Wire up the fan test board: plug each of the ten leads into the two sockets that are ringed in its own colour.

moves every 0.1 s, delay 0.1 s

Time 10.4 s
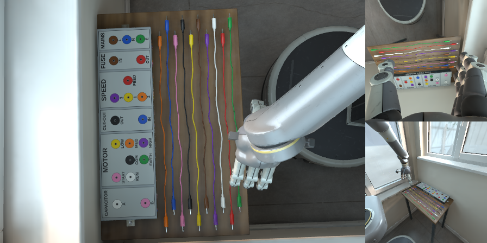C583 R536766268500600500487500401152t500408676i530590678m500590678r470590678e597636317

hold
Ri500503499r500503499
Ri500513494r500513494
Ri500520490r500520490
Ri500528482r500528482
Ri500522485r500522485
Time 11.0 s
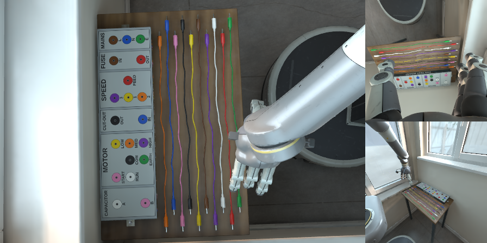C583 R536766268500600500487500401152t500408676i530609669m500590678r470609669e597636317

Ri500515489r500515489
Ri500507494r500507494
hold
Rt500501500i500501499m500499500r500501499
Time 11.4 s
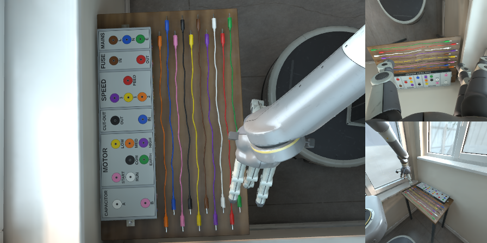C583 R536766268500600500487500401152t500407676i530622660m500590678r470622660e597636317

R502494506t500509500m500491500
R504485515t500512500m500488500
R506475525t500511500m500489500
R508466533t500509499m500490499
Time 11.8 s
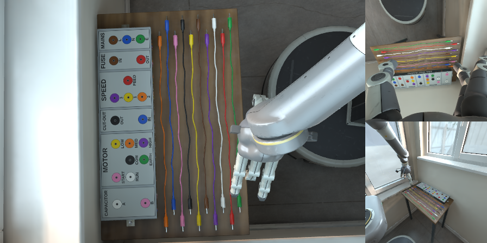C583 R537760274500600500487500401137t500418676i530623659m500578679r470623659e603633321

R509462538t500508499m500489499
R510460541t500507499m500489499
R510459542t500506500m500488500
R510458542t500507500m500487500
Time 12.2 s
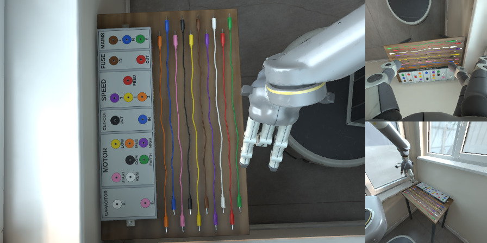C583 R541745289499600499487499401118t500426676i530623659m500567678r470623659e616627327

R509458541t500508500m500487500
R509459541t500509500m500487500
R509459541t500509500m500487497
R509460541t500509500m500488492
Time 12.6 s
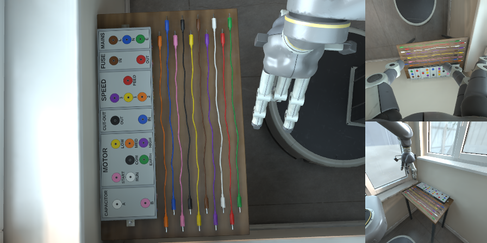C583 R545726307499600499487499401094t500434676i530623659m500552678r470623659e634623331

R509460541t500509500m500487487
R510459541t500510500m500488485
R510458541t500510500m500489490
R509458542t500510499m500490495
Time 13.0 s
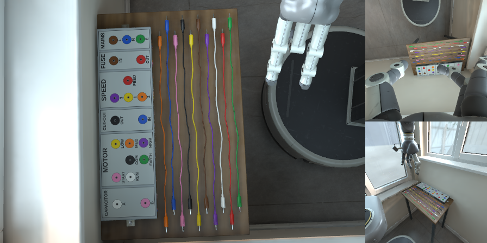C583 R550708325499600499487499401067t500444676i530623659m500534663r470623659e646623332

R509460541t500511492m500491498
R508462539t500512487m500487499
R507469532t500512484m500493500
R505478523t500512488m500495500
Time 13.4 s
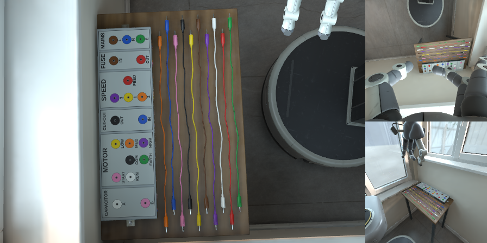C583 R554690344499600499487499401037t500460665i530623659m500521660r470623659e653623332

R502487513t500509493m500497500
R500495505t500507497m500497500
Rt500506500
Rt500505501
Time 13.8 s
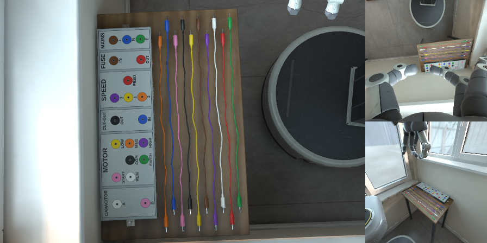C583 R555686347500600500487500401026t500469657i530623659m500518660r470623659e652623333

Rt500507501
Rt500506500 B500500501
Rt500506500 B500500506
Rt500505500 B500500516
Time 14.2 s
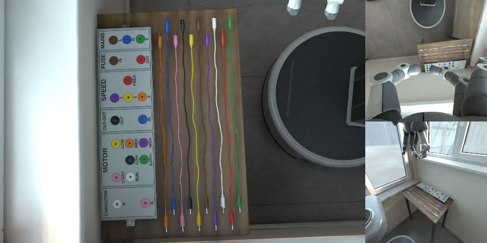C583 R555686347500600500487500401018t500476658i530623659m500518660r470623659e652623333

Rt500501499m500497499 B500500527
Rt500505497i500499501m500490495r500499501 B500500537
Rt500502499i500502498m500497499r500502498 B500500546
Rt500502500m500503501 B500500554
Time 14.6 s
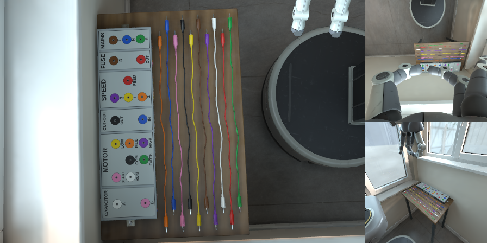C583 R554686337500600500496500400009t500479657i530622659m500512658r470622659e652623332

R500500499t500500501m500506503 B500500561
Ri500503497r500503497 B500500567
B500500572
B500500576
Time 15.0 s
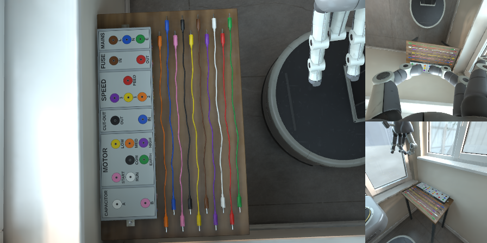C583 R555686314500600500518500402013t500480658i530622660m500517660r470622660e652623331

Ri500504496r500504496 B500500578
B500500578
B500500577
B500500575
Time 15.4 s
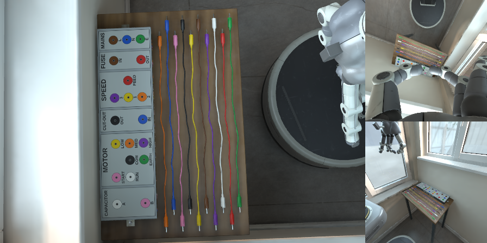C583 R561686292500600500538500408013t500480657i530622659m500517660r470622659e652623330

Ri500503497r500503497 B500500571
B500500566
Ri500504496r500504496 B500500560
B500500553
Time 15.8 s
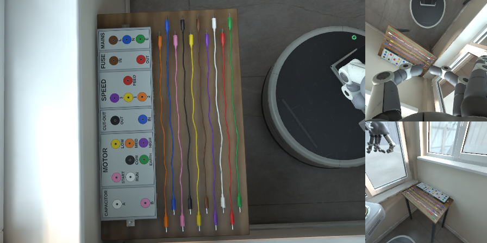C583 R573686271500600500559500419013t500480658i530621660m500517660r470621660e653623328

B500500544
B500500535
B500500525
R499500501 B500500515
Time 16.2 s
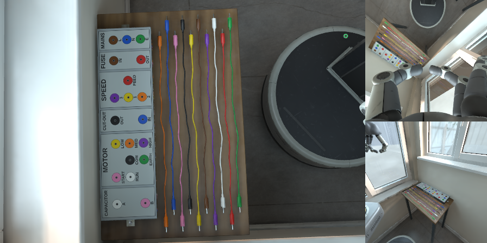C583 R581686262500600500568500426013t500480658i530622660m500517660r470622660e654623328

B501500503
R499500501 B507500488
B516500470
B525499454
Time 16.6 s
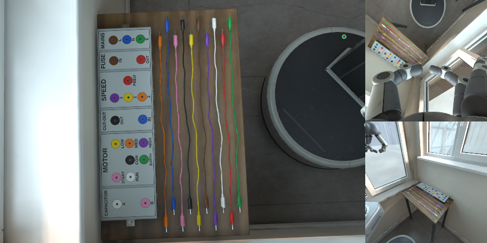C583 R579686262500600500567500425014t500480658i530622660m500517660r470622660e653623327

R497501499 B531498442
B534498437
B534498439
R500499501 B530498445
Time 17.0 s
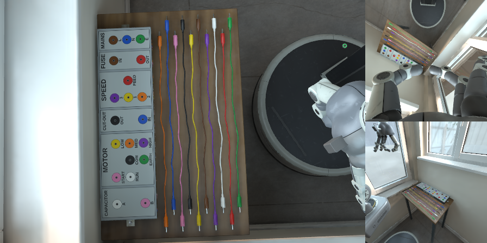C583 R553686270500600500550500414014t500480658i530622660m500517660r470622660e639623318

B524499456
R501500501 B515499473
hold
R503499499
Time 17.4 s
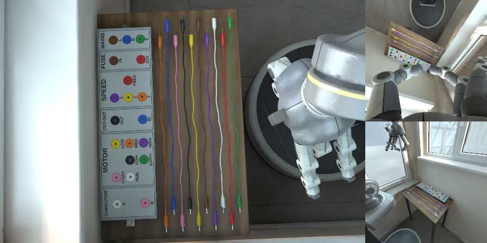C583 R541687275501600500542500409014t500480658i530622660m500517660r470622660e632623315

hold
R500500500
hold
hold
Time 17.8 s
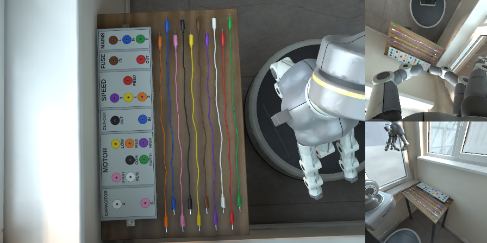C583 R543686275500600500542500409014t500480658i530622660m500517660r470622660e632623315

hold
hold
hold
hold
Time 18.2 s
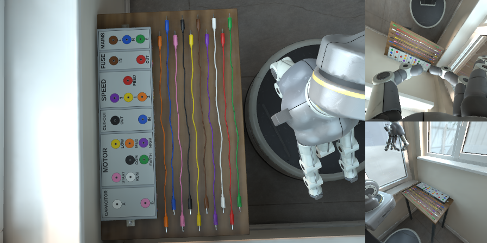C583 R543686275500600500542500409014t500480658i530622660m500517660r470622660e632623315

R500502500
R500505500e500505500
R500508500e500510500
R500511500e500513500
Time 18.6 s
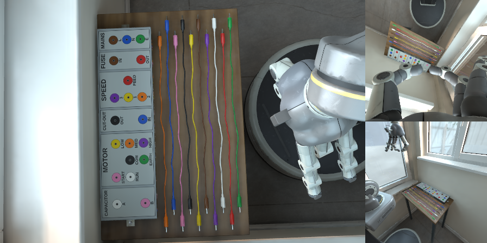C583 R543689275500600500542500409014t500480658i530622660m500517660r470622660e632625315

R500514500e500515500
R500517500e500517500
R500520500e500519500
R500523500e500520500
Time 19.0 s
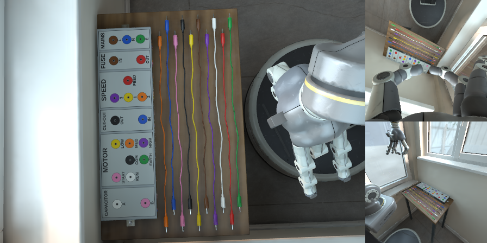C583 R543695275500600500542500409014t500480658i530622660m500517660r470622660e632631315

R500525500e501520500
R500522500e501520500
R500520500e500520500
R500519500e500520501
